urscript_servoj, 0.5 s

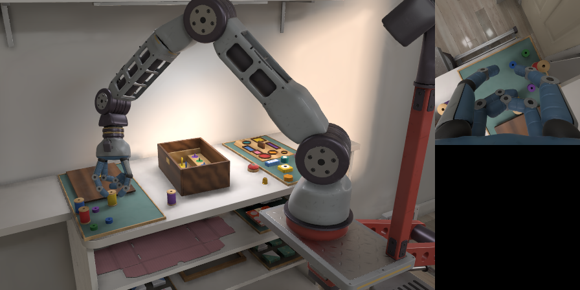R joints 47 38 96 26 59 -40, 745 -338 84, 16 37 -91, 92 -39 0, 24, tips 18 -21 148, 18 19 146, -18 -20 97, -18 9 126. Torso joints 359. Base. Camera 953 686 601, -43 -83 -35, -89 46 0
servoj([0.8187, 0.6679, 1.6741, 0.4540, 1.0244, -0.7007])
rq_move(206)
set_thumb([0.018, -0.021, 0.148])
set_index([0.018, 0.019, 0.146])
set_middle([-0.018, -0.020, 0.097])
set_ring([-0.018, 0.009, 0.126])
set_torso([0.359])
set_base([0.000, 0.000, 0.0000])

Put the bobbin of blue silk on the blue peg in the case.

servoj([0.8026, 0.7487, 1.6836, 0.5479, 0.9262, -0.6726])
set_middle([-0.018, -0.022, 0.097])
set_ring([-0.018, 0.015, 0.121])
